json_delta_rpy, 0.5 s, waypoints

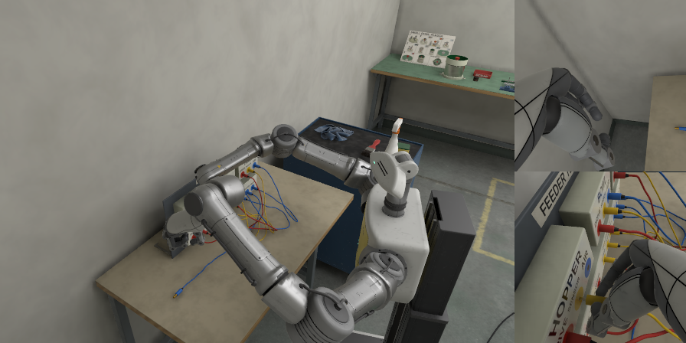R 738 -83 200, 63 4 -78, -37 -87 -34, 2, tips 17 36 122, 19 60 124, 7 49 68, -11 46 60. L 602 350 462, 5 -17 -98, -96 -29 0, 10, tips 17 -32 122, 18 -70 124, 7 -47 80, -11 -43 71. Base. Camera 245 1027 1171, 20 -81 -54, -97 -24 1

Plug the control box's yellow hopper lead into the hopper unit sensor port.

{"right": {"position": {"x": 17.6, "y": -5.8, "z": -2.5}, "rotation": {"roll": -0.1, "pitch": 0.0, "yaw": -0.5}, "grip": 0.00, "thumb": {"thumb_x": 5.1, "thumb_y": 27.6, "thumb_z": -12.5}, "index": {"index_x": 6.2, "index_y": -25.9, "index_z": -18.8}, "middle": {"middle_x": 0.0, "middle_y": 0.0, "middle_z": -0.3}, "ring": {"ring_x": 0.1, "ring_y": -0.9, "ring_z": 0.4}}, "left": {"position": {"x": -0.7, "y": 0.2, "z": 0.2}, "rotation": {"roll": 0.1, "pitch": 0.0, "yaw": 0.0}, "thumb": {"thumb_x": -0.4, "thumb_y": 0.2, "thumb_z": -0.1}, "index": {"index_x": -0.1, "index_y": 0.5, "index_z": -0.1}, "middle": {"middle_x": -0.1, "middle_y": -0.2, "middle_z": 0.3}, "ring": {"ring_x": 0.0, "ring_y": -0.3, "ring_z": 0.7}}, "base": {"forward": -0.1, "left": 0.0, "turn_left": 0.0}}
